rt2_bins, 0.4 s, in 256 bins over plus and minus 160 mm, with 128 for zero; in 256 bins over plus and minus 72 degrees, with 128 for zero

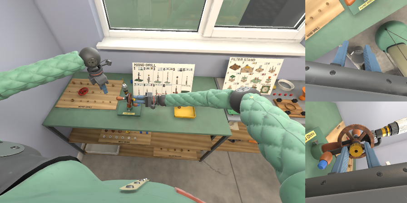R 688 297 145, -20 98 1, 8 1 100, 35. L 570 425 337, 0 0 -100, -56 -83 0, 34. Base. Camera 137 26 896, 59 15 -79, 25 -97 0

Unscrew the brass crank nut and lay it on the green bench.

0 128 128 128 129 123 128 255 128 128 128 128 128 128 176 128 128 128
